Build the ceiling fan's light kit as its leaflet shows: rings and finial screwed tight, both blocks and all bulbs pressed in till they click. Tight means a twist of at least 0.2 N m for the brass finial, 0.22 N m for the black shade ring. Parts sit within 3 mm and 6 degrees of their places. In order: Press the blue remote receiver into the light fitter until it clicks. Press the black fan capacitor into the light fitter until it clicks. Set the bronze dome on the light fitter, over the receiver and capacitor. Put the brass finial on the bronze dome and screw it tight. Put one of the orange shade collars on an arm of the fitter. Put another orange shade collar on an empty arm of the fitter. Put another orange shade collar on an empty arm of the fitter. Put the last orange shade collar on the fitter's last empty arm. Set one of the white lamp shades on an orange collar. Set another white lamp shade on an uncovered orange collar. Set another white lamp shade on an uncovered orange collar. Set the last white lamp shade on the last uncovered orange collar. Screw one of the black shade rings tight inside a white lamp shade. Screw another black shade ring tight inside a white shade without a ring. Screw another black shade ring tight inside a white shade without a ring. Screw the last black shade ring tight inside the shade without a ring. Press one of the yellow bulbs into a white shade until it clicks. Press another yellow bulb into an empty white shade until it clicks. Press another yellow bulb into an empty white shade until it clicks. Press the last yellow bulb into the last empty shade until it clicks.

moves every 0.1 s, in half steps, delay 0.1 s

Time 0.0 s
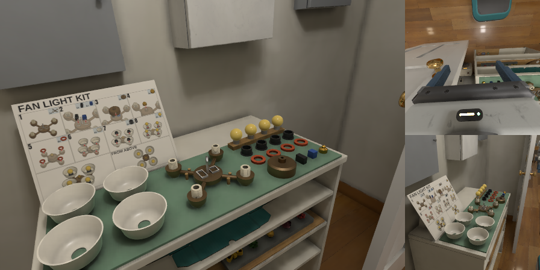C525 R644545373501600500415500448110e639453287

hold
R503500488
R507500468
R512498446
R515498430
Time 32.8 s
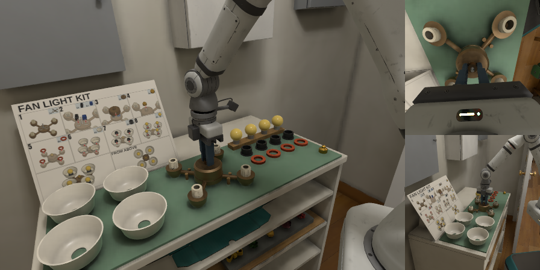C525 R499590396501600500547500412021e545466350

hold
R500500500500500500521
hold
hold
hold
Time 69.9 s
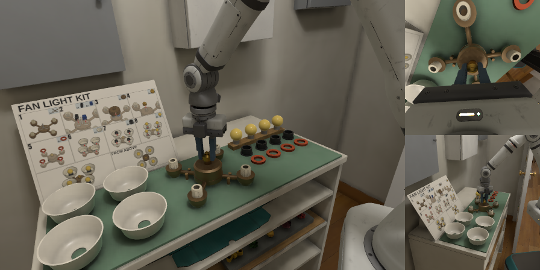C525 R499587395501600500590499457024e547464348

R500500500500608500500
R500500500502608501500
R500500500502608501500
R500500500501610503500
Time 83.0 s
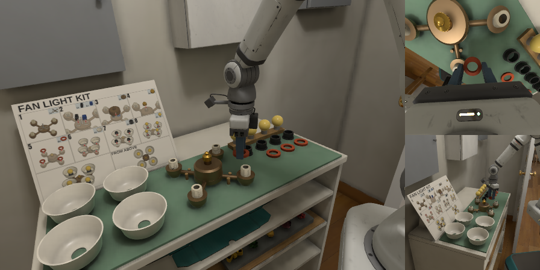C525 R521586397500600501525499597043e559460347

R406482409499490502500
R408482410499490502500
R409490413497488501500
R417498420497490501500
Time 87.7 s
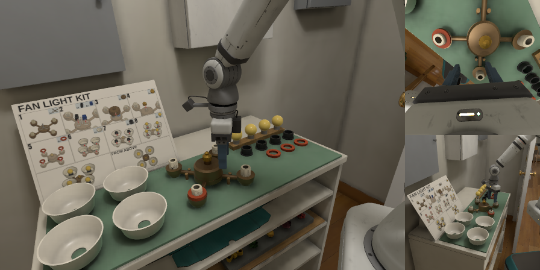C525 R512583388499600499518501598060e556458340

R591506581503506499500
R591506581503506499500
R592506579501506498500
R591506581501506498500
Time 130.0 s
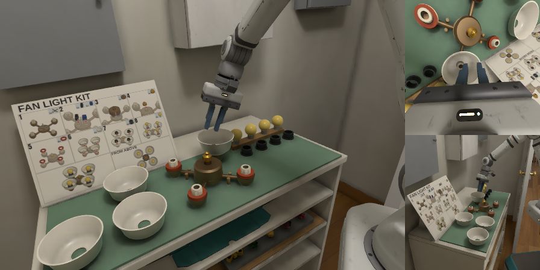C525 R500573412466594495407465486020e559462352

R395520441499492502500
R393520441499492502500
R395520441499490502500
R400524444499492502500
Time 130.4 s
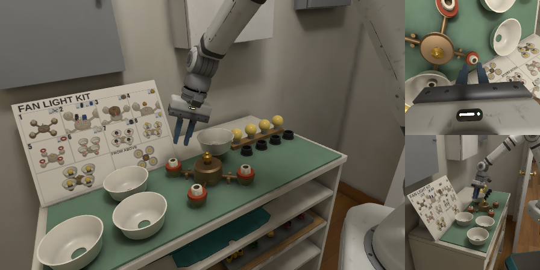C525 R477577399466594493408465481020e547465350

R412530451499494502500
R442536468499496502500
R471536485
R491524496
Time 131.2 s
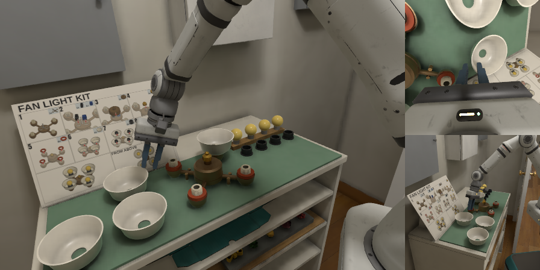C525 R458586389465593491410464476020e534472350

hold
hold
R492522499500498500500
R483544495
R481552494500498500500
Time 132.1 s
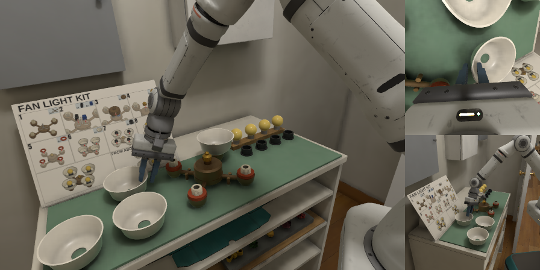C525 R454597388466593490410464475020e528478353

R502498501
hold
hold
R500498500500500500480
hold
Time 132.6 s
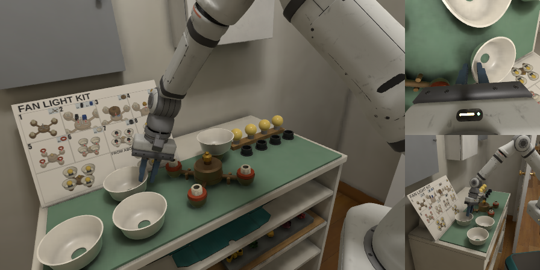C525 R454597388465593490410464475020e528478353

R500500500
hold
hold
hold
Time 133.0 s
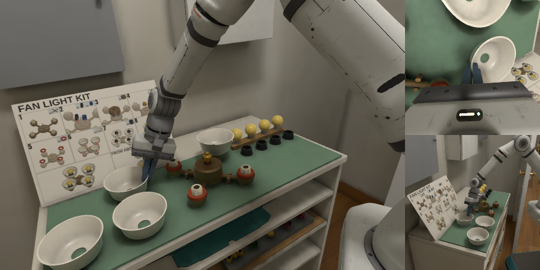C525 R454597388465593490410464475003e528478353

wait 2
R506476502
R516450509
R540434524
R566434539
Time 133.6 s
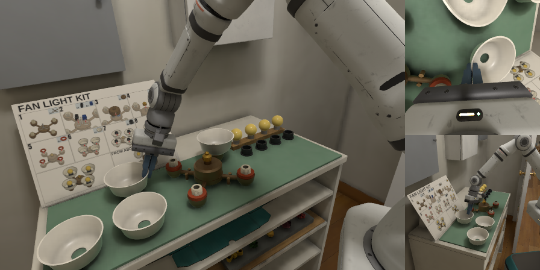C525 R455592388466593490410464475003e531475352

R582440553
R591450557500500500500
R591464557
R584478552
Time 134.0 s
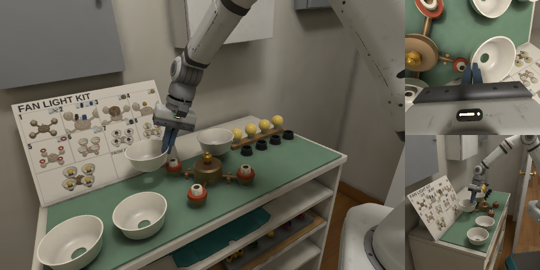C525 R471579399465593490410464475003e544468352

R555498535
R524516515
R505522504
R500516500
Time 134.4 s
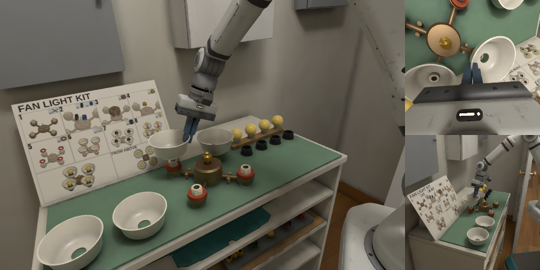C525 R484578406465593490410464475003e550466355

R500508500
R500506500
hold
hold
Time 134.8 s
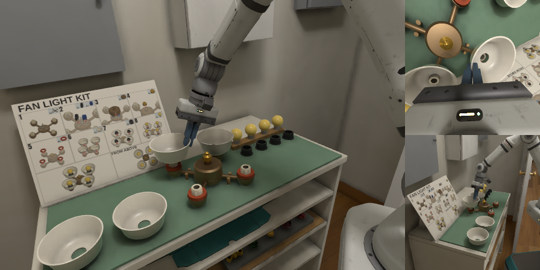C525 R484581406465593490410464475003e549467356

hold
hold
R500500500
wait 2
R500504500
R497510501499500497500
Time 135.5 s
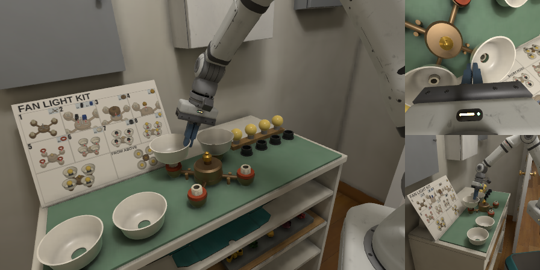C525 R484581406465593490410464475003e549467356

R497510501
R500506500
R503510499
R500516500
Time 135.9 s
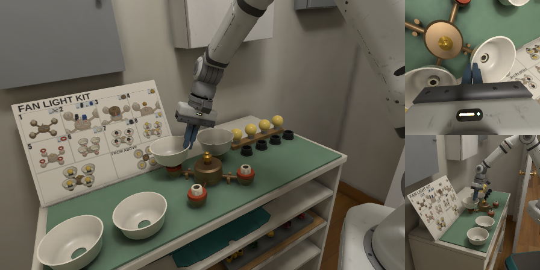C525 R484583406467594490410465475003e548468357

R500522500
R500520500
R500512500
R500502500
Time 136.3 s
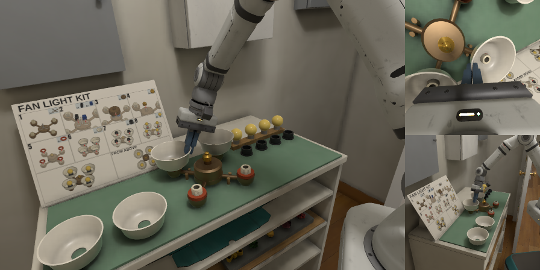C525 R484587406467594490410465475003e546470359

hold
hold
R500502500500500500517
hold
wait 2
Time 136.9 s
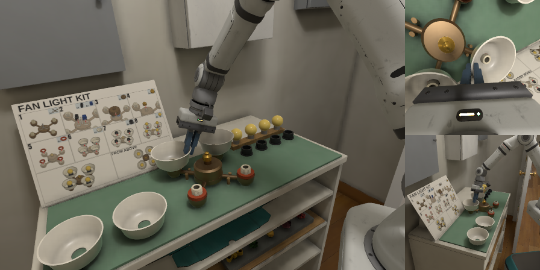C525 R484588406466594490410465475010e546470359

hold
hold
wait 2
R508474501
R513448501
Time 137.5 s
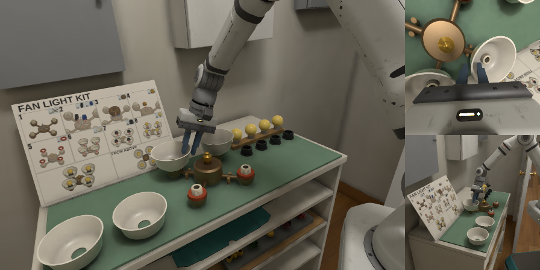C525 R484588406466594490410465475020e546470359

R496430483504498495500
R469430460508494491500
R444454434510492487500
R431484418512490483500
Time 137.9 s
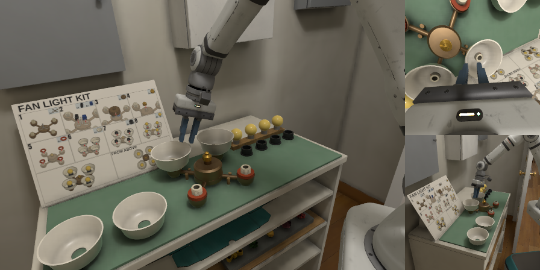C525 R482575403470595492409469472020e549464351

R425504411512488481500
R422510409512488481500
R424512408512488481500
R426510409511488481500
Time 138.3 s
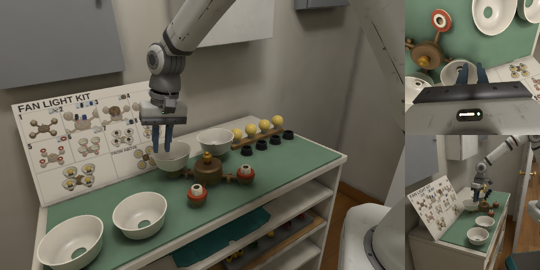C525 R466574385483599499409484463020e541465341

R425512411511488479500
R423512410511486481500
R423510410511486481500
R425510411509488480500
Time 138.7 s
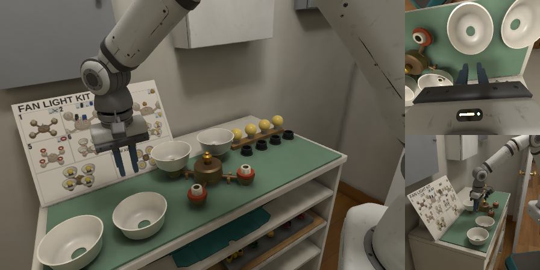C525 R450576365498600507412502453020e526471333

R426510409509488480500
R426510409509488480500
R426510409509488480500
R427512412507488479500
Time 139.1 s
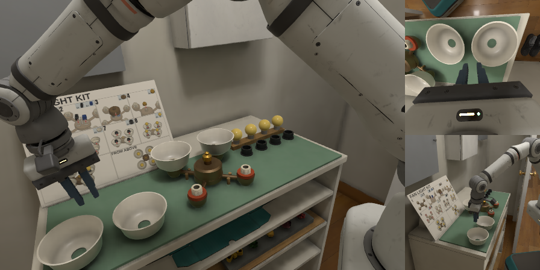C525 R433578346513598515418519446020e510483324

R429518417507488479500
R436524427506490481500
R460530452503494488500
R483534479502496494500
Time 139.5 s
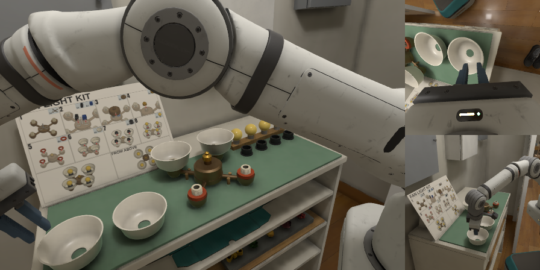C525 R418581328526594522426534442020e493506314

R495522496
R498512499
hold
hold
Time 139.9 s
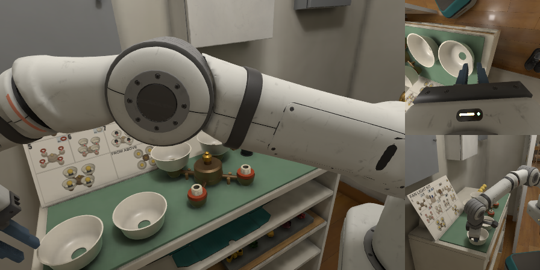C525 R415587325528593524428537441020e490514312

hold
R500500500
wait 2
R506520507497500501500
R512540514
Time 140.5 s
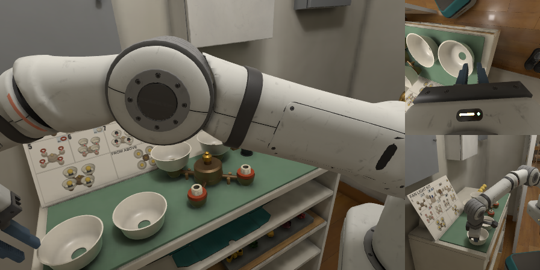C525 R416587325528593524428537441020e490513312

R515546515
R513540510
R508524506
hold
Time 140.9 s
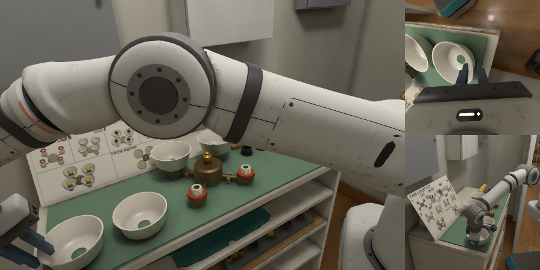C525 R418595328528593523428536440020e490512313

hold
hold
R501498498500500500480
hold
hold
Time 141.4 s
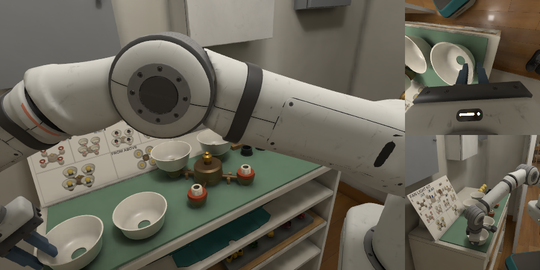C525 R419596328528593523428536440019e491512314

R500500500
hold
hold
hold
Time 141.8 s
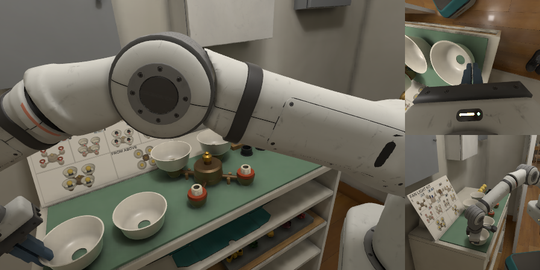C525 R419596328528593523428536440003e490512314

hold
R502476501
R507448505
R529424515
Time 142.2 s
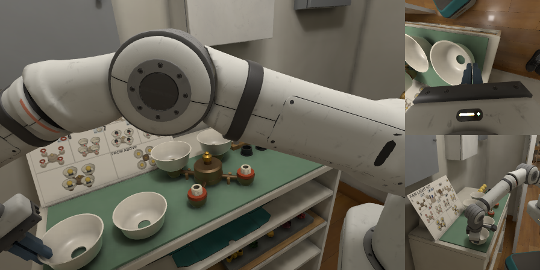C525 R419593328528593523428536440003e491512314

R553420527
R577434540
R592456549
R601476554
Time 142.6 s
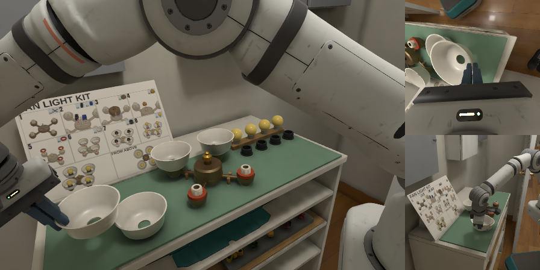C525 R432579335527594523428535440002e501494316

R606484557
R607488555501498498500
R607490555
R607492555
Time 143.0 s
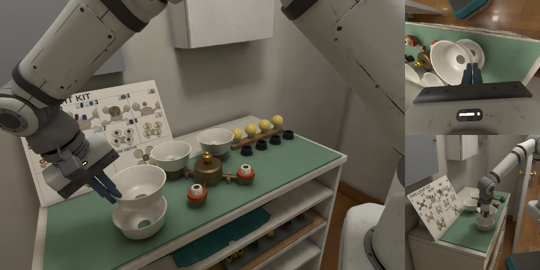C525 R454576347527594523429535439002e516476321

R605492554
R601500553
R589510547
R556518531
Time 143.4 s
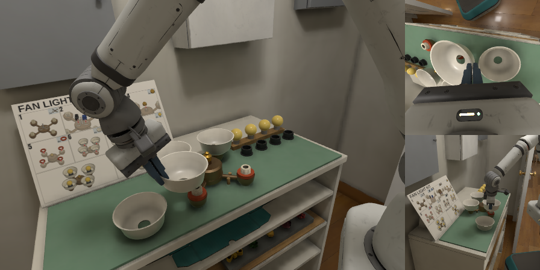C525 R477576358527594523429535439002e531466325

R523520512
R504520502
R500516500
R500510500
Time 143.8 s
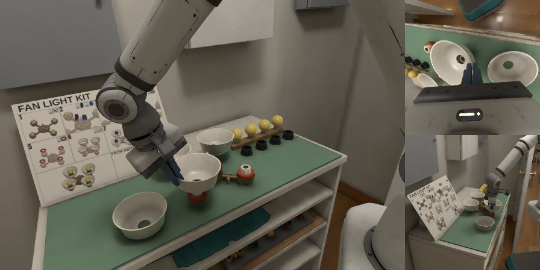C525 R482580361528593523429536439002e534465327

R500506500
hold
hold
hold
R500500500
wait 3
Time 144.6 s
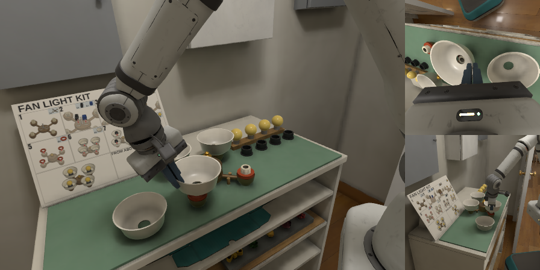C525 R482581361528593523429536439002e533465327

R498502504499500497500
R496506509497500497500
R497506507
R499506502
R501510498
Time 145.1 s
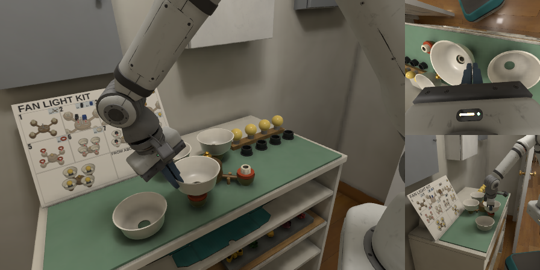C525 R481582362529593522430536439002e531467329

R500518500
R500520500
R500520500
R500512500
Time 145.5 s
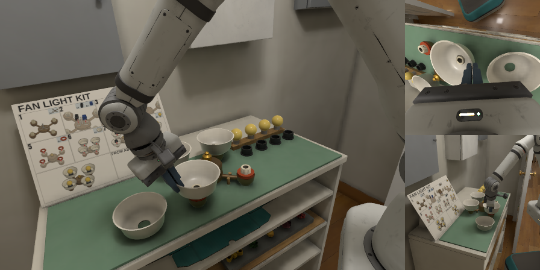C525 R481586362529593522430536439002e529468329

hold
hold
R500502500500500500517
hold
hold
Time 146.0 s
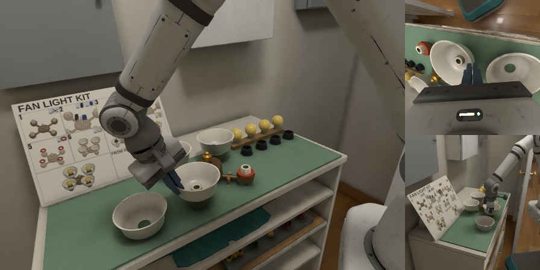C525 R481587362529593522430536439003e528468329

hold
hold
hold
hold
hold
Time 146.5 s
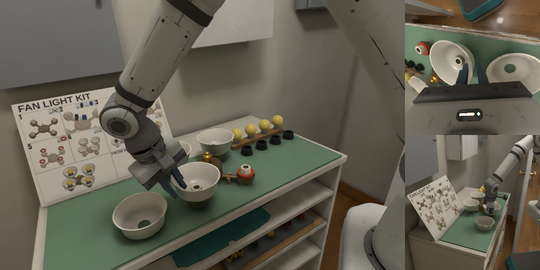C525 R481587362529593522430536439020e528469329

R493474495
R482450486
R455446472499498502500
R429460458
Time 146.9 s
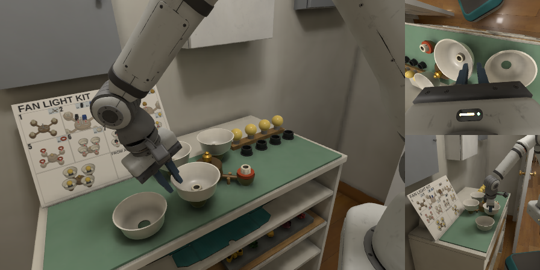C525 R478580360529593522430536439020e530467328

R406484446502498501500
R397504440502496501500
R399518441
R409526448501498503500
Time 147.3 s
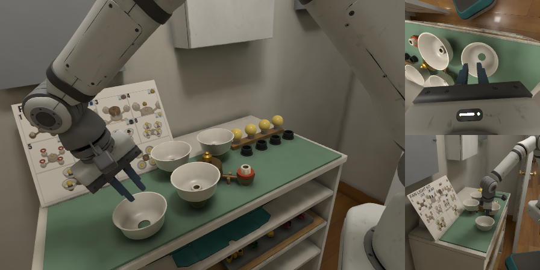C525 R458578348528593523431536438020e521472323

R441532466
R472534484
R491524496
R498512499
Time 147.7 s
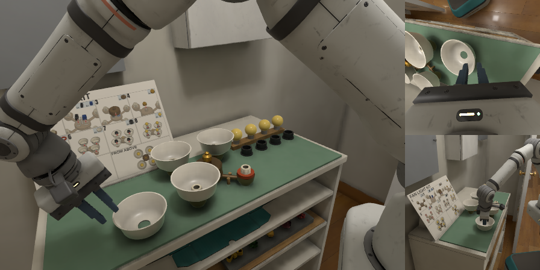C525 R447585342527593524431536437020e511482320

R500504500
R502502501
hold
hold
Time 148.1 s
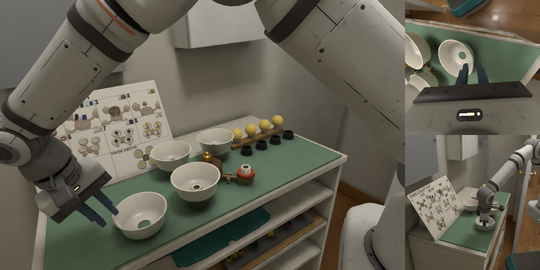C525 R447586342527593524431536437020e510483320

hold
R505514504
R509530508
R510538511501500498500
R510536511
